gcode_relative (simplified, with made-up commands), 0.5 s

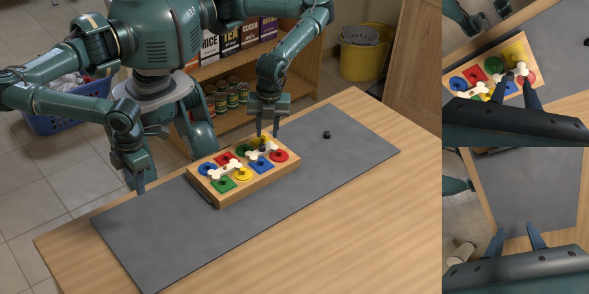R 437 -316 140, -1 0 -100, 100 2 -1, 45. L 450 85 117, 0 0 -100, 63 78 0, 33. Base. Camera 1353 -683 1073, -63 43 -65, 57 82 -2

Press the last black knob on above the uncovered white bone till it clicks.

T2 G91 G1 X11.2 Y110.7 Z5.2 A0.2 B-0.1 C2.2 S32.9
